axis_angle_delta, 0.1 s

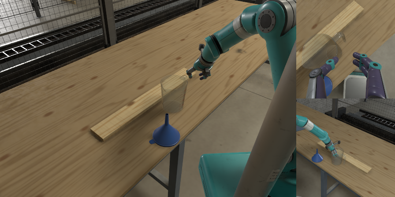R 531 141 184, 50 11 -86, 9 -99 -8, 32, tips 0 -23 122, 10 23 124, -10 23 124. Camera -286 363 709, 79 -1 -61, -4 -100 -2

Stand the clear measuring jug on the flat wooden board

position: 0.1 1.9 -1.1; rotation: 0.00 0.00 1.00 2.0; gripper: 2.1; thumb: 0.0 0.6 0.0; index: 0.0 -0.6 0.0; middle: 0.0 -0.6 0.0
